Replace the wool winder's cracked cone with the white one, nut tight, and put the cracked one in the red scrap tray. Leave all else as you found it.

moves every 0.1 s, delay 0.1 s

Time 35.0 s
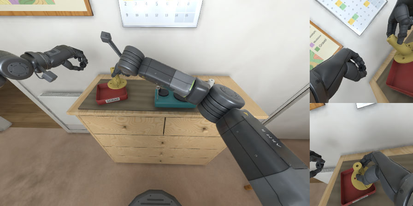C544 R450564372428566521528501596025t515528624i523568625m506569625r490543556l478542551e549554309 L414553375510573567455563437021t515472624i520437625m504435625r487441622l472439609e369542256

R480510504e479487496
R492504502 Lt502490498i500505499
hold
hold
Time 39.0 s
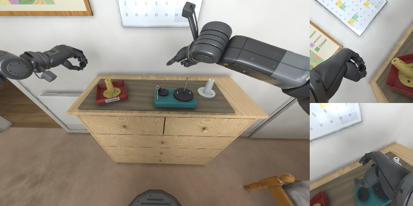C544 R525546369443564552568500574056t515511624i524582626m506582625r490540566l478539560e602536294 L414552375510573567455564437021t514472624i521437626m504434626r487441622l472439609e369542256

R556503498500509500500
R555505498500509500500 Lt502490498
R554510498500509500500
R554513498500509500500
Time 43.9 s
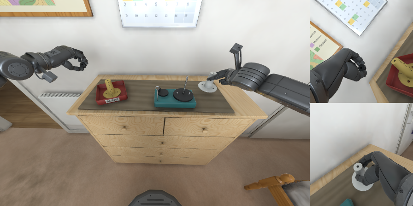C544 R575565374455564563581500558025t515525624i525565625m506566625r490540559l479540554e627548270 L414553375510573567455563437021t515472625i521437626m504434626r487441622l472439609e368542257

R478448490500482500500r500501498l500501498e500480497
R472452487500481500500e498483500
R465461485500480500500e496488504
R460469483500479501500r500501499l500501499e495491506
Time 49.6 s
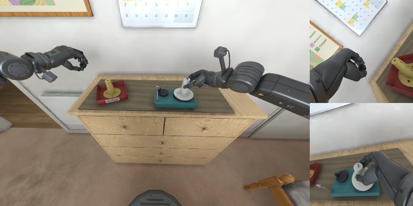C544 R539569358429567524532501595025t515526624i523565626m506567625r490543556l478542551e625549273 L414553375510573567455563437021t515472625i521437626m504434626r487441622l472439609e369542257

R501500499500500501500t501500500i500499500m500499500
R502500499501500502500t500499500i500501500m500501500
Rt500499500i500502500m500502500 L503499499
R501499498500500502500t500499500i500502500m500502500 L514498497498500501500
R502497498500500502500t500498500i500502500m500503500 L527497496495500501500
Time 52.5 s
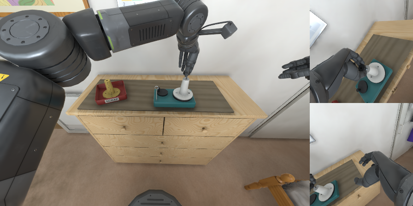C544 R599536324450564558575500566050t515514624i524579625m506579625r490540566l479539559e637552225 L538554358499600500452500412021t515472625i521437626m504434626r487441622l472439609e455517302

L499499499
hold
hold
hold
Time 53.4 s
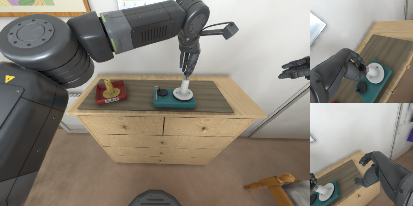C544 R599536324450564558575500566050t515514624i524579625m506579625r490540566l479539559e638552225 L538554358500600500452500412021t515472625i521437626m504434626r487441622l472439609e455517302

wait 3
L499499498
L499500498
L499502499500500499500
L499504499
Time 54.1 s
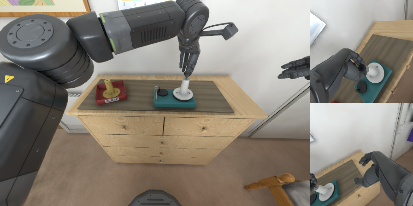C544 R599536324450564558575500566050t515514624i524579625m506579625r490540566l479539559e638552225 L538554358500600500452500412021t515472625i521437626m504434626r487441622l472439609e454517302

L499504499
L499504499e500507503
L499504499e502510505
L498503499e501508504
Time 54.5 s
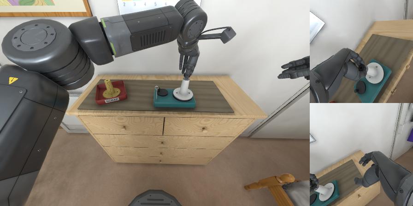C544 R599536324450564558575500566050t515514624i524579625m506579625r490540566l479539559e638552225 L538556358500600500452500412021t515472625i521437626m504434626r487441622l472439609e454518303

hold
hold
hold
L499499498500514500500
L498499498500529500500
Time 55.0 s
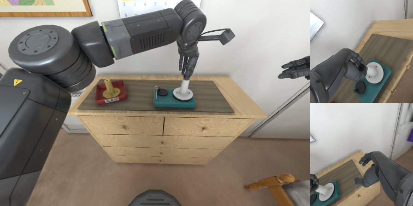C544 R599536324450564558575500566050t515514624i524579625m506579625r490540566l479539559e638552225 L538557358500600500452500412021t515471625i521436626m504434626r487441622l472439609e453520304

L498499498500537500500
L498499498500537500500
L498500498500537500500t499489497i499507498m501505498e506518505
L498500498500535500500e511509501
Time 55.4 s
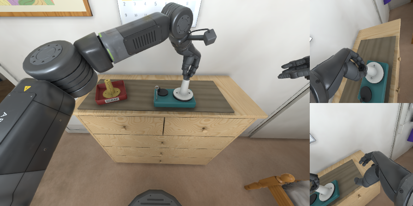C544 R599536324450564558575500566050t515514624i524579625m506579625r490540566l479539559e638552225 L537557357500600500419500441021t516471625i521436626m504435626r487441622l472439609e451527307

L498499498500523499500
Lt499488497i500507498
Lm500505498
hold
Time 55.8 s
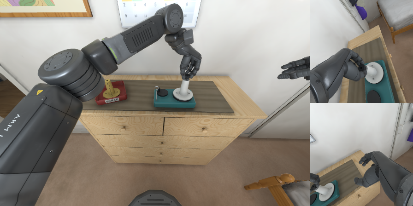C544 R599537324450564558575500566050t515514624i524579625m506579625r490540566l479539559e638552225 L537557357501600499404500471021t515471625i520437626m505435625r487441622l472439609e453530308

hold
Lt500494498i500504499m500503499
Lt501500500i500499500m501500500
Lt500501500m500499500r500499500l500499500
Lt500501500i500498500m500498500r500498500l500498500
Lt500502500i500498500m500498500r500497500l500497500
Lt500503500i500497500m500497500r500496500l500496500
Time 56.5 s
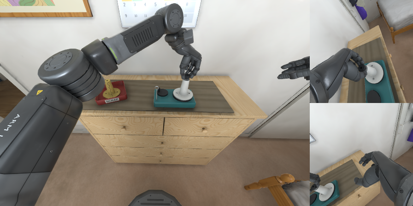C544 R599536324450564558575500566050t515514624i524579625m506579625r490540566l479539559e638552225 L537557357501600499404500470024t515473625i521435626m504433625r487440622l472438609e453530308

Lt500506500i500493500m500494500r500489500l500490500
L499499499m500496500r500489500l500490500
Lt500503500l500492500
hold
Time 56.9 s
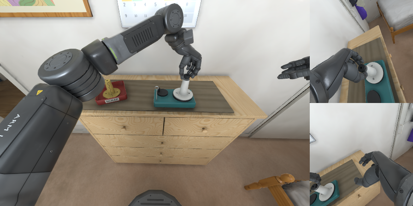C544 R599536324450564558575500566050t515514624i524579625m506579625r490540566l479539559e638552225 L537557357501600499404500470035t515478625i521428626m504427625r487430622l472428610e453530308

hold
hold
L492499506501499500500
L481499518501496501500
L482499512500494500500
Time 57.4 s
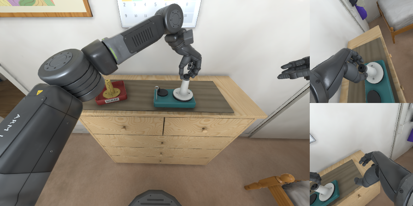C544 R599536324450564558575500566050t515514624i524579625m506579625r490540566l479539559e638552225 L537557358500600500405500470037t515479625i521427626m504427625r487427622l472425610e453531308

L497499486500494500500
L511499461500494500500e481489498
L515498448500494500500i501505499e482482495
L521499459500494500500i501506499e499486495
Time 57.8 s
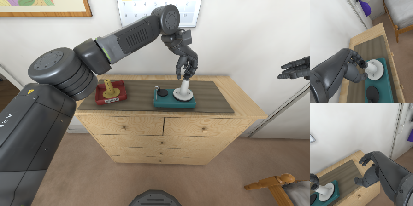C544 R599536324450564558575500566050t515514624i524579625m506579625r490540566l479539559e638552224 L535557353500600500408500461041t515479625i521426626m504422626r487426622l472425610e446526307

L533499486499494500500i500501500m500505499e531495496
L527500516499494500500m500501500r501505499e542501497
L503500533500494500500r500501500e523504499
L480500541500493500500
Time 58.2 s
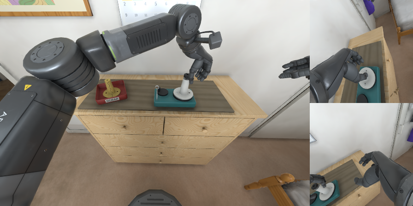C544 R599536324450564558575500566050t515514624i524579625m506579625r490540566l479539559e638552225 L545557350500600500411500454037t515479625i521428625m504428625r487427622l472425610e455525307

L473499545500493500500
L472498531501494500500
L466500507501494500500t491494499
L473500482501494500500
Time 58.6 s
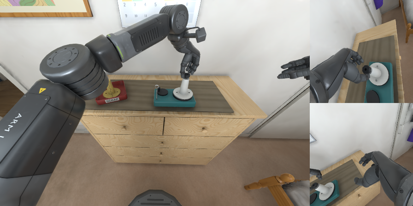C544 R599536324450564558575500566050t515514624i524579625m506579625r490540566l479539559e638552226 L537557365500600500416500446041t518483625i521428626m504428626r487427622l472425610e457528307

L497498468500494500500t499499500e475487496
L522498461500494500500t501500500e501483493
L534499454500494500500
L534500462500495500500i502506499
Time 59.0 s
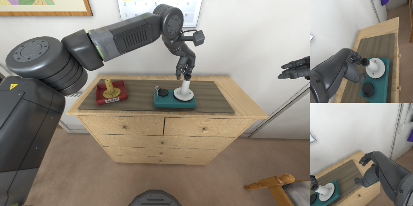C544 R599536324450564558575500566050t515514624i524579625m506579625r490540566l479539559e638552224 L534557356500600500421500439039t514479624i519422626m504428626r487427622l472425610e447524306

L535499490499495500500
L525499519499494500500r501505499
L498500532499493500500i500499500
L472500535500493500500r500500499
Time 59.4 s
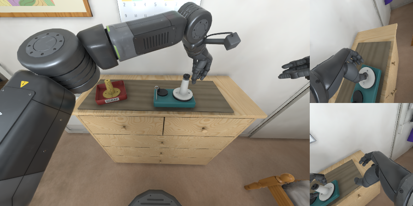C544 R599536324450564558575500566050t515514624i524579625m506579625r490540566l479539559e638552225 L547557352500600500426500433036t515479624i521428625m504427626r487427622l472425610e457522305

L462499537501494499500e487503504
L464499527501494499500r500499500
L463499503501493500500t492496500
L477500477500494500500t495494499
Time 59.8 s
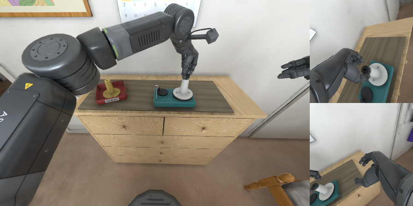C544 R599536324450564558575500566050t515514624i524579625m506579625r490540566l479539559e638552226 L534557365500600500434500425039t516481625i521427625m504427626r487427621l472425610e449523306

L505499468500494500500t499499500
L531498468500494500500e522486493
L544499465500494500500e534489493
L542499471500495501500t501500500i501507500e537499496
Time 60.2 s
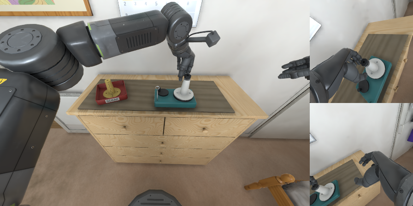C544 R599536324450564558575500566050t515514624i524579625m506579625r490540566l479539559e638552224 L535558356501600500440501420040t514479624i520421626m504427626r487427621l472425610e449519304

L536499498500495500500m500506498
L518499525500494500500r501505500
L488500532499493500500r500501500
L464500527500493500500m500499501
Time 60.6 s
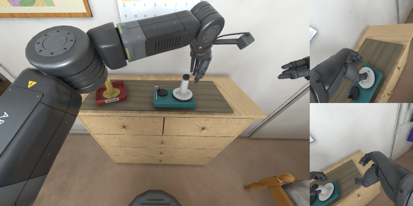C544 R599536324450564558575500566050t515514624i524579625m506579625r490540566l479539559e637552225 L548558355500600500447500415036t515479624i521428626m504428625r487427622l472425610e462521303

L454499526501494499500
L458499516501494499500i500499500e472498504
L464499494500493500500t492495500e467490499
L484500472500494500500t495494500e477484495
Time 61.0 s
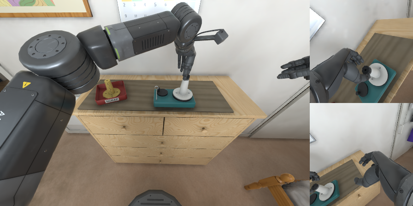C544 R599536324450564558575500566050t515514624i524579625m506579625r490540566l479539559e638552226 L534558364500600500455500411041t518484625i521428626m504427626r487427622l472425610e453522305

L514498471500494501500t499498500e507488493
L538499478500494501500e537502497
L550499477500494500500t501501500e549505496
L546500483500495500500i501507499m500501499
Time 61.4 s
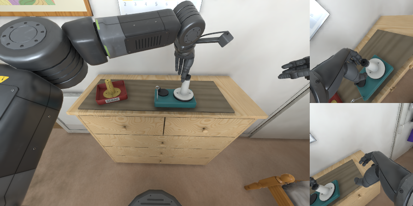C544 R600536324450564558575500566050t515514624i524579625m506579625r490540566l479539559e638552225 L536558356500600500464500407039t514478625i520421626m504427626r487427622l472425610e454518303

L533499507499495500500m501506498
L513498528500494500500i500501500m500502500r501505499
L483500528500493499500
L459500516500494499500m500499500
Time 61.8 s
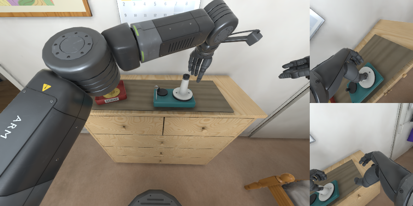C544 R599536324450564558575500566050t515514624i524579625m506579625r490540566l479539559e637552226 L549558359499600500472500404036t515479625i521428625m504428625r487427621l472425610e469522301

L447499514500493499500e459493509
L454499507500494500500
L467499487501493501500t493495499
L490500468500494500500t496494499
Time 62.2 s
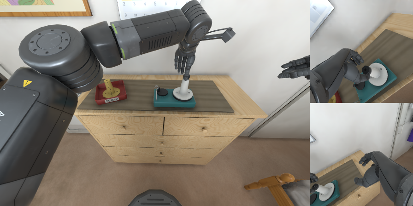C544 R599536324450564558575500566050t515514624i524579625m506579625r490540566l479539559e638552226 L533558363500600500480500402041t518484625i521428625m504427625r487427621l472425610e456520304

L519498474500494500500t499498499
L541498488500494500500
L553499492500494500500
L550500494500494500500t501501500
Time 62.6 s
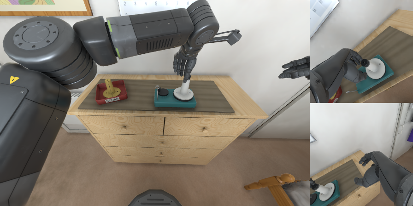C544 R599536324450564558575500566050t515514624i524579625m506579625r490540566l479539559e638552225 L537558355500600500490500401039t514478624i520422626m504427625r487427621l472425610e460518302

L531499508500495500500m501505499r500501500
L512499513500497500500r501505500
L498499510r500501500
hold
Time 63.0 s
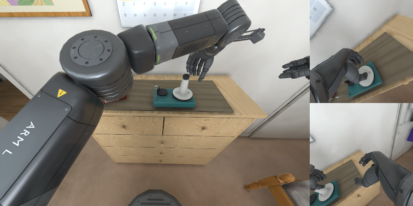C544 R599536324450564558575500566050t515514624i524579625m506579625r490540566l479539559e637552225 L549558358500600500497500400036t515479624i521428625m504427625r487427621l472425610e477522298

hold
hold
hold
hold
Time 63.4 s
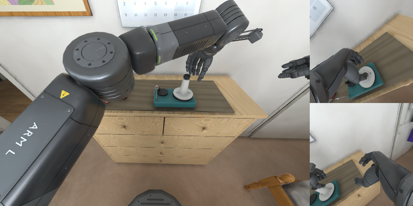C544 R599536324450564558575500566050t515514624i524579625m506579625r490540566l479539559e638552225 L549558358500600500497500400036t515479624i521428625m504428625r487427621l472425610e478522298

L496498503500507500500e496497501
L492498507500513500500
L479498507500516500500
L468500504500515499500
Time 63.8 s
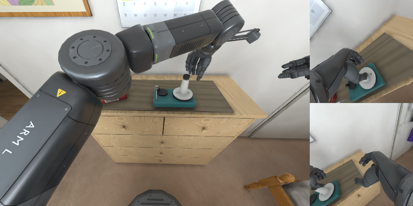C544 R599536324450564558575500566050t515514624i524579625m506579625r490540566l479539559e637552225 L548558360500600500488500401036t515479624i521428625m504428625r487427621l472425610e475521299

L459499510500512499500
L458499512500509500500
L463499496500506501500t493497500
L476499475t492491500e466491500
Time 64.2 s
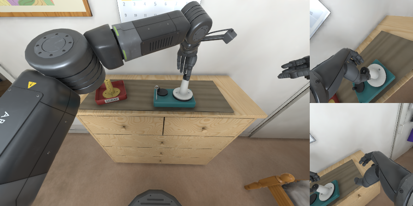C544 R599536324450564558575500566050t515514624i524579625m506579625r490540566l479539559e637552226 L535558363500600500471500404044t521487625i521428625m504428625r487427621l472425610e457522305

L507499469500502500500t498497500e496490496
L533499479t500499500e529495495
L549499481t501500500e545498493
L551500478
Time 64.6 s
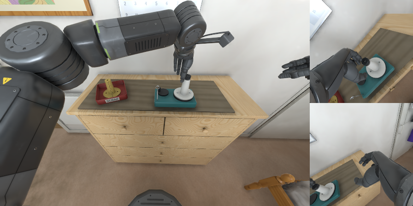C544 R600536324450564558575500566050t515514624i524579625m506579625r490540566l479539559e639552224 L537558355500600501468501405040t514478624i520422626m504425625r487427621l472425610e458519303

L539500499499498500500
L521499525500494499500m500502500
L490499532500488499500
L463500520500484499500
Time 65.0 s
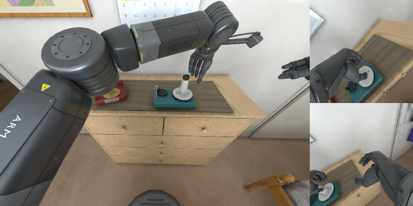C544 R599536324450564558575500566050t515514624i524579625m506579625r490540566l479539559e637552226 L549558358500600500473500404036t515478625i521428625m504428625r487427621l472425610e470522301

L447499513500480500500
L449499508500480500500
L475499498501479501500
L505500487501480500500t492492499
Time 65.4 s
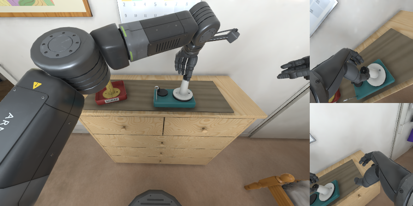C544 R599536324450564558575500566050t515514624i524579625m506579625r490540566l479539559e637552225 L534558362500600499495499400043t521486625i521428625m504428625r487427621l472425610e461520303

L520501483500487500500t498497499
L512500490
Lt501501500
hold
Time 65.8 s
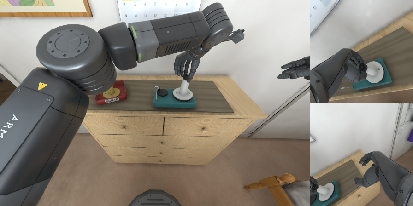C544 R599537324450564558575500566050t515514624i524579625m506579625r490540566l479539559e637552225 L537559358500600500514500401035t514478624i521428625m504428625r487427621l472425610e467520301

hold
hold
hold
L501499498
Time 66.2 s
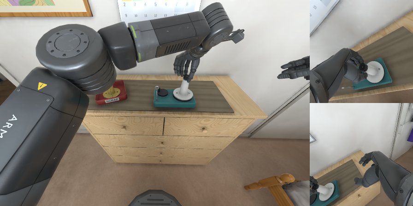C544 R599536324450564558575500566050t515514624i524579625m506579625r490540566l479539559e638552225 L537559358500600500514500401036t515479624i521428625m504428625r487427621l472425610e467520301

hold
hold
hold
Lt500495500i500505500m500505500r500505500l500504500
Lt500490500i500511500m500511500r500510500l500510500
